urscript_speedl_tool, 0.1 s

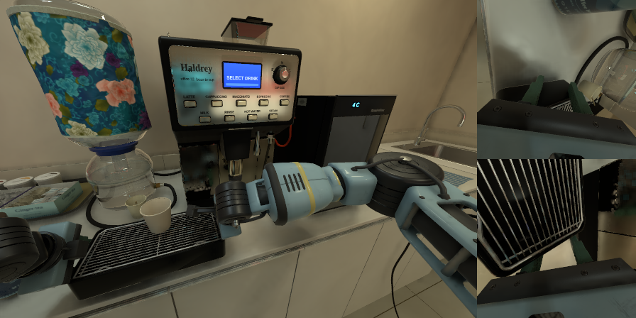R -49 369 389, -18 79 58, -26 -61 75, 51. L -384 372 276, -20 80 57, -25 -60 76, 49. Base. Head -17 22. Camera 434, 0 38 93, 100 0 0

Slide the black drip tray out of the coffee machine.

speedl(in_tool([0.053, 0.001, 0.048, 0.00, 0.00, 0.00]), a=5) # right
rq_move(139) # right
speedl(in_tool([0.062, 0.003, 0.047, 0.05, 0.05, -0.07]), a=5) # left
rq_move(141) # left
set_base([0.000, 0.000, 0.00])
set_head([0.00, 0.00])
